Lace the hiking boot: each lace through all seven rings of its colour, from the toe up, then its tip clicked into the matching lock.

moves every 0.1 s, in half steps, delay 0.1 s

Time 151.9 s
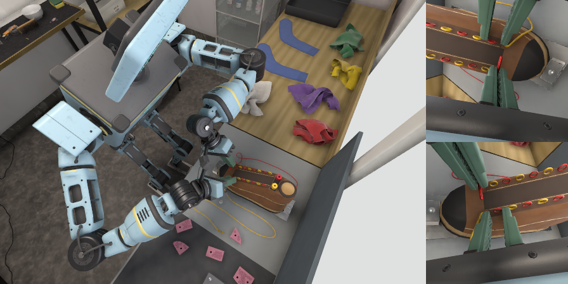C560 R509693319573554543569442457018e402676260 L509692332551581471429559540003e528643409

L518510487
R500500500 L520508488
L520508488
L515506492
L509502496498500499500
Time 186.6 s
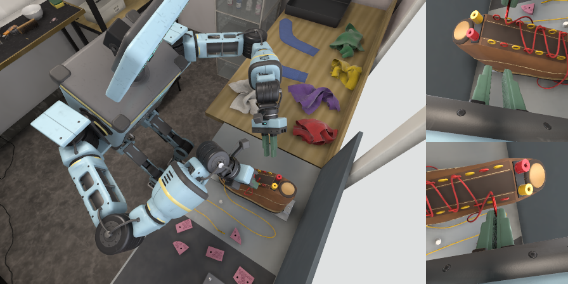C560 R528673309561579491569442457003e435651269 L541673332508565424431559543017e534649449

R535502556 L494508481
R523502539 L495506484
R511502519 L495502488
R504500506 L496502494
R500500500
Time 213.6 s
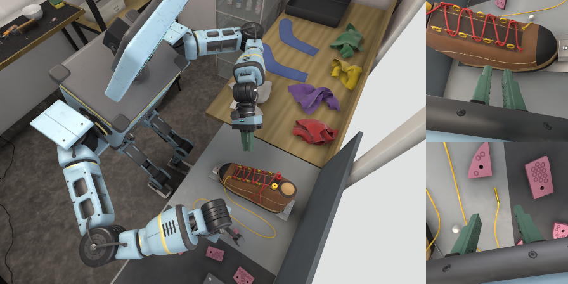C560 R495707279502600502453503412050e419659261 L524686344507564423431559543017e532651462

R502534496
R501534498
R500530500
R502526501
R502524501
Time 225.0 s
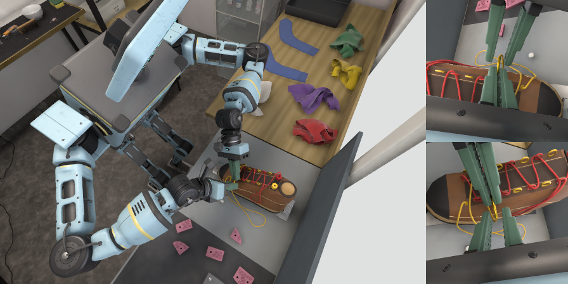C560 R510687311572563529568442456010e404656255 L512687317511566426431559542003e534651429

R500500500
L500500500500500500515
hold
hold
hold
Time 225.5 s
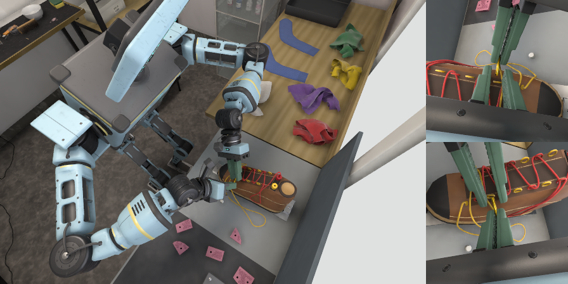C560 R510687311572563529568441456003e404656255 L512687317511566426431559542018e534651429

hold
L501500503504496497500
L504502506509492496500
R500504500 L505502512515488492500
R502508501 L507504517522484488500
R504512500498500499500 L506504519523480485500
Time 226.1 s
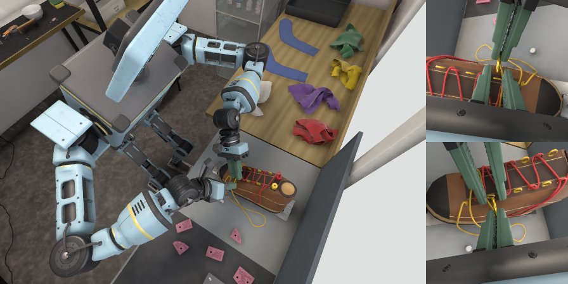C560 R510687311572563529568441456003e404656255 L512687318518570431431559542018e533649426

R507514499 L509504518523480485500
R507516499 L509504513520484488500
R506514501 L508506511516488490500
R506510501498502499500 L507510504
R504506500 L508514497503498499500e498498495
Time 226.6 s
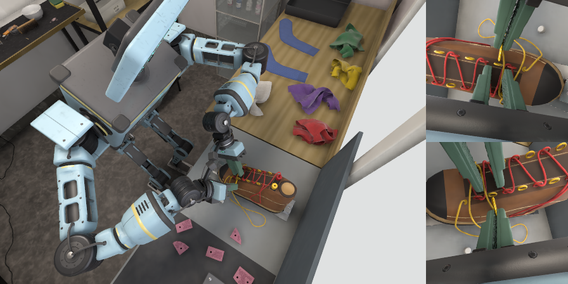C560 R512691311572563528568441457003e406658256 L515688322536579450431559543018e531642418

L509514496
L506508496
hold
hold
L500500500
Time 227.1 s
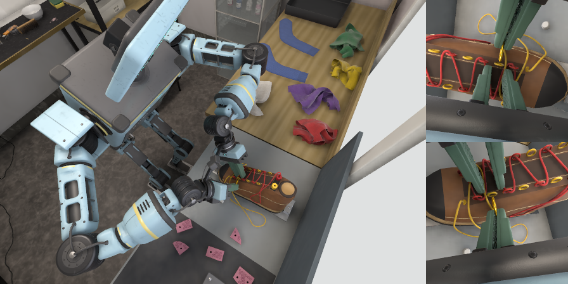C560 R512692311573563527568440457003e406659256 L516691322537579451431559543018e531643417

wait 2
R501500503 L500500500501498498500
R503498508 L498500499
R506498514
R507496517
R506496514501500503500
R504496509
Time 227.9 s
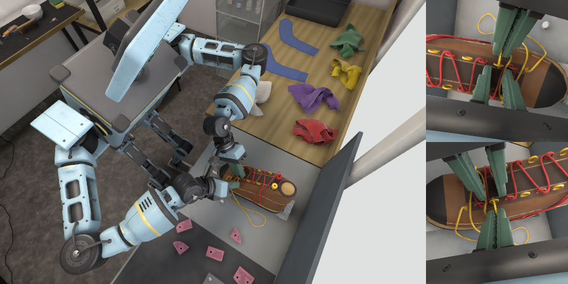C560 R513692314573563527568440457003e409659257 L516691321538579452431559542018e530642416

R503500504
hold
hold
R500500500 L500500500500500500482
hold
hold
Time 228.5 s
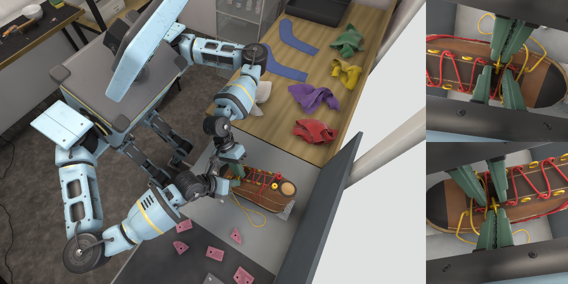C560 R514691315572564527568441456003e410659257 L516691321538579452431559542017e530642416

hold
R500500500500500500515
hold
hold
hold
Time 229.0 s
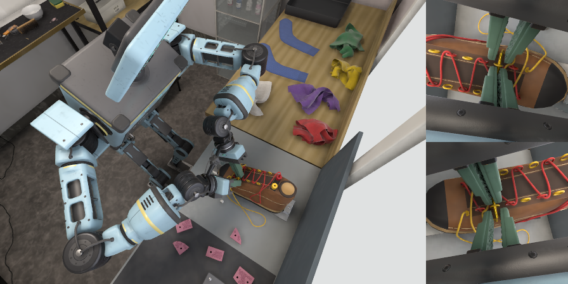C560 R514691315572564527568441456018e410659257 L516691321538579452431559542003e530642416

R500500500
R499498502 L504500502
R496492503 L504498504
R490484506 L506496510
R487478509 L508494515
R492480512501500498500 L507488522
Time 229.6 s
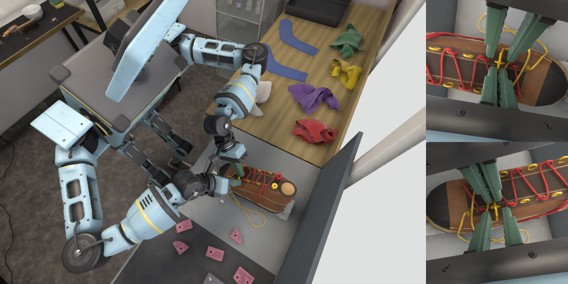C560 R513689316572564527568441456018e410658257 L517691323538579452431559542003e531642417

R502488514504498497500 L512484526
R513494522504496497500 L512486526
R520498526504496497500 L512490524
R522498527504496496500 L512494517
R521500524506496496500 L510496512
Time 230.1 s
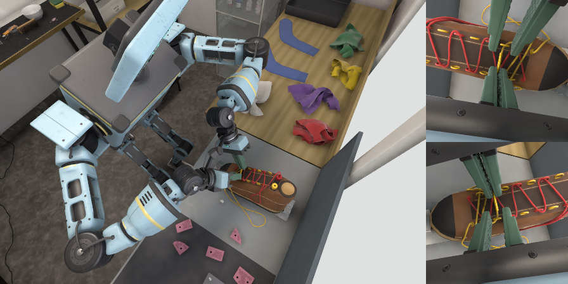C560 R514686321573562530568441456018e412658258 L519688329538579451431559542003e533641424

R516504517 L505498507
R512508508503498499500
R508508502 L499500502
R505508498
L500500500
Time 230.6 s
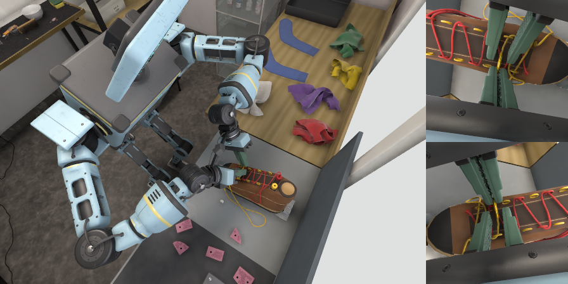C560 R518687324573559534568441456018e416660260 L521687330538579452431559542003e533641426

hold
hold
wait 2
R502500501504496497500
R501500503506492496500
R502500501507492495500
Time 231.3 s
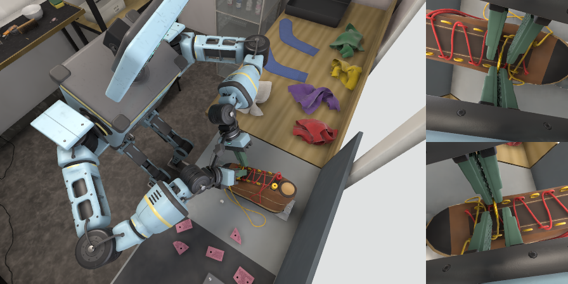C560 R519688324573559535568441456018e416661260 L521687330538579452431559542003e533641426

R502500501507494495500
R502500501506496496500
hold
hold
R500500500500500500482
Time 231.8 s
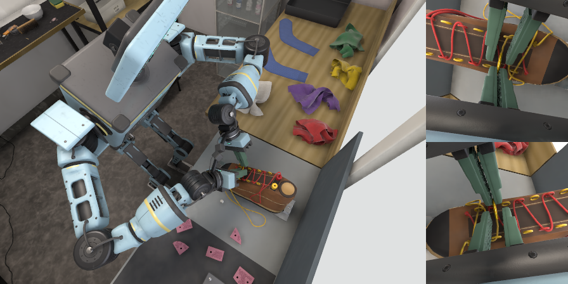C560 R519688324573553542568441456018e414662260 L521687330538579452431559542003e533641426

hold
hold
hold
L500500500500500500515
hold
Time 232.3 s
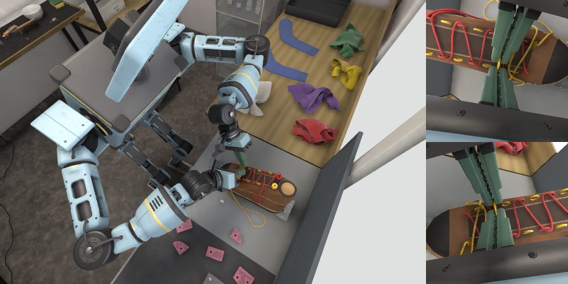C560 R519688324573553542568441456003e414662260 L521687330538579452431559542003e533641426

hold
hold
hold
L502500501496504503500
R500500500496502503500 L504498500492508507500
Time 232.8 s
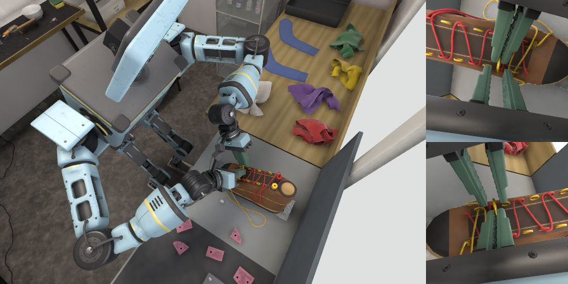C560 R519688324573553542568441456003e414662260 L521687330538579451431559542018e533641426

R499498497490508506500 L509498500484512510500
R500494496484514510500 L512498499478518513500
R499492493478518512500 L513498500475522514500
R500490491475522514500e538462513 L514496498475522514500e502522562
R501492489474524516500 L513498497478518513500
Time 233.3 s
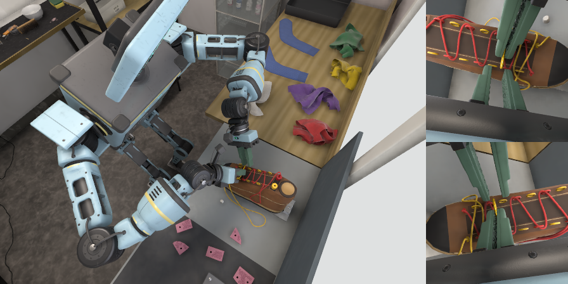C560 R519687323572564526568441457003e418659261 L523687330520572433431559543018e535647439

R500490491474524516500 L511502496483514512500
R500494491476522517500 L511508496489510508500
R500496491477520515500 L511512496
R503502490480516512500 L506510496
R506504492487510507500 L504506497
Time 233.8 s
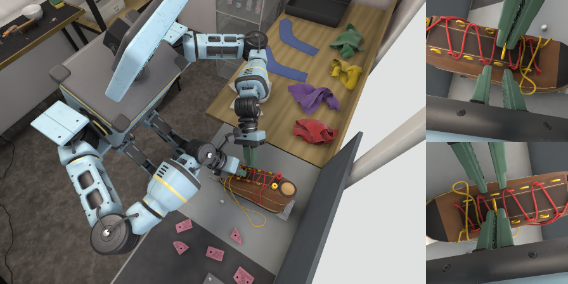C560 R519685321564577496568441456003e430649266 L526688329509565425431559543018e535651447

R507506495494504504500
R504508497
hold
R500502500
hold
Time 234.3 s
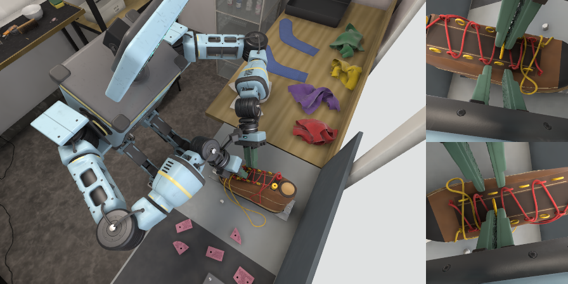C560 R520687320561578491568441457003e434648269 L527689329509565425431559543018e535651446

hold
L498500499
R503498499501502503500 L499500497498500499500
R505500503
R507500508500500500500
R509504513
R512504515
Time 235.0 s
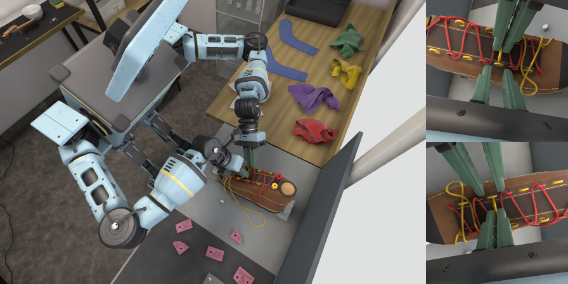C560 R521687321561579491569442456003e435648270 L527689329509565424431559542018e535651446

R512504513
R509502509
hold
hold
R500500500 L500500500500500500482
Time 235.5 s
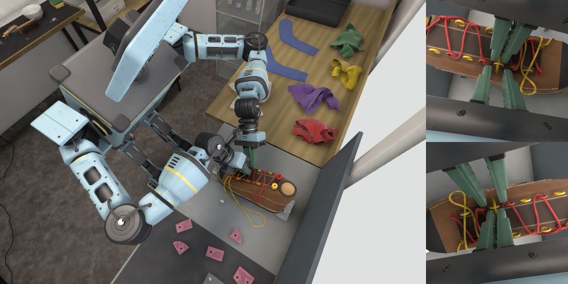C560 R523688324561579491569442456003e438648272 L527689329509565424431559542018e535651446

hold
hold
hold
R500500500500500500515
hold
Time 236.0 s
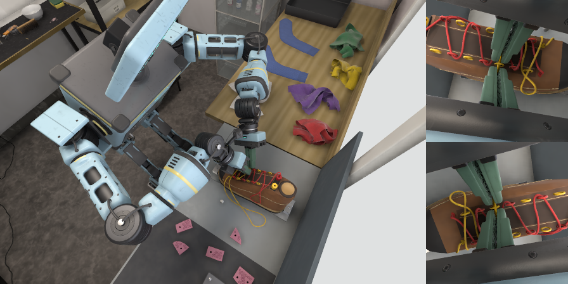C560 R523688324561579491569442456003e438648272 L527689329509565424431559542003e535651446

hold
hold
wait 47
L503502504
L506502510
R499496502 L512502517
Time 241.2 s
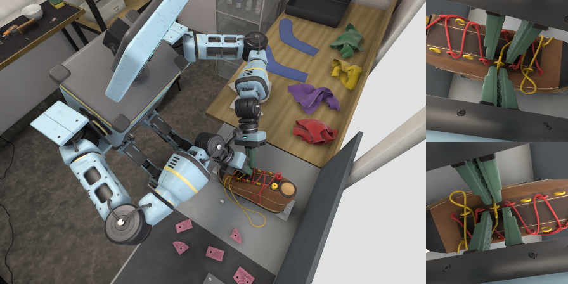C560 R523688324561579491569442456018e438648272 L527689329509565424431559542003e535651446

R496492503 L518502522
R491486504 L523498530503498499500
R488482505 L528490541506496496500
R487480500501498498500 L536476557510492494500
R487482495504496497500e481488484 L546468568513488493500e492464552
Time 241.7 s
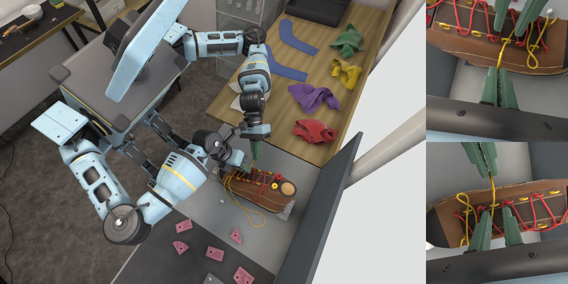C560 R521684325561579491569442456018e438647272 L533688338512567426431559542003e534650454

R488486485507494495500 L552462575516488490500
R488492476510492494500 L551460580516488490500
R488494467513490493500 L552460578516486490500
R487494460515486492500 L554462579516486490500
R485494450519484489500 L552462578516486490500e483474543
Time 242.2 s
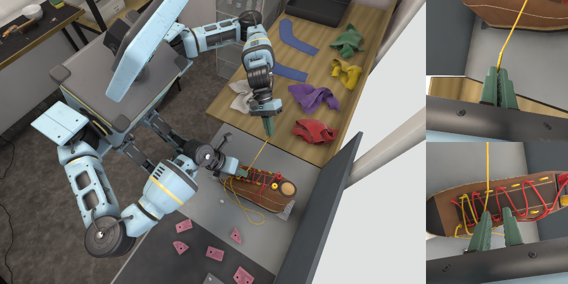C560 R518681319566575502569442456018e428647265 L547677359526574439431559542003e531642468

R484494447520484488500 L548464574516488490500e481474537
R485494454519484489500 L539470560513490493500
R487496460515486492500 L528480541509492496500
R491496469513490493500 L510492512
R493498474510492494500 L491502482503498499500
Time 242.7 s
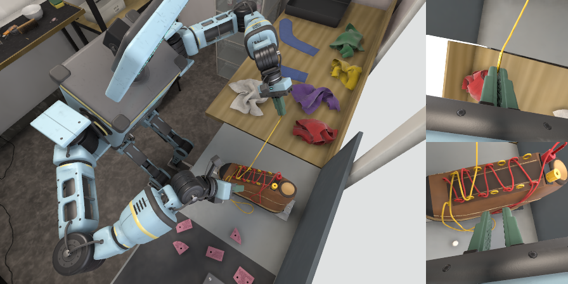C560 R514679306571566523568441457018e409652256 L557669375537579450431559542003e527637477

R496498482506494496500 L473514452
R496498489504498497500 L460520433
L451526419e525494425
L445528414e524494413
L444526411e520496407
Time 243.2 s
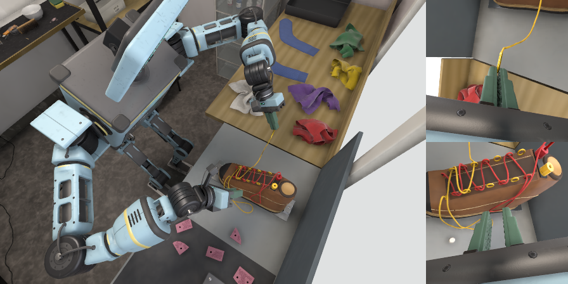C560 R513678302573563528568441456018e403654255 L549673361537579451431559543003e531636465

L445526409
L445520409
R502500501 L443512408
R504502504 L445508409e492496395
R507504508 L445504409e485494396
